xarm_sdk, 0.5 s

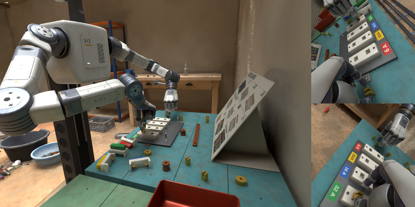R 409 -77 862, -1 1 -100, 1 100 1, 3, tips 15 33 124, 16 57 126, 7 45 63, -10 43 56, -22 42 51. L 433 191 835, 0 1 -100, -19 98 0, 12, tips 15 -27 125, 15 -66 125, 6 -43 74, -10 -40 66, -21 -39 60. Base. Camera 734 -684 1138, -38 89 -25, 92 38 -5
right.set_servo_cartesian([409.3, -77.2, 861.6, 179.1, -0.8, 179.4])
right.set_gripper_position(29)
right.move_thumb(15.1, 32.6, 124.2)
right.move_index(15.9, 56.8, 125.8)
right.move_middle(6.6, 44.9, 62.7)
right.move_ring(-10.0, 43.0, 56.0)
right.move_little(-21.9, 41.8, 51.0)
left.set_servo_cartesian([433.5, 191.3, 834.6, 179.7, 0.2, -169.3])
left.set_gripper_position(110)
left.move_thumb(15.1, -27.1, 124.5)
left.move_index(15.1, -65.6, 125.5)
left.move_middle(6.3, -43.5, 74.1)
left.move_ring(-9.8, -40.5, 66.2)
left.move_little(-21.5, -39.3, 59.6)
base.move(0.0, 0.0, 0.0)

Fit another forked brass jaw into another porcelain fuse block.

right.set_servo_cartesian([409.6, -77.1, 846.6, 179.2, -0.7, 179.4])
right.set_gripper_position(2)
right.move_thumb(16.1, 42.6, 121.4)
right.move_index(17.1, 47.2, 122.6)
right.move_middle(6.5, 45.0, 63.3)
right.move_ring(-10.1, 43.3, 55.7)
right.move_little(-21.4, 41.5, 51.0)
left.set_servo_cartesian([433.3, 191.8, 829.4, 179.7, 0.3, -169.3])
left.set_gripper_position(112)
left.move_thumb(14.8, -27.0, 124.4)
left.move_index(14.8, -65.9, 125.4)
left.move_middle(6.1, -43.5, 73.5)
left.move_little(-20.9, -39.1, 59.3)
base.move(0.0, -0.1, 0.0)
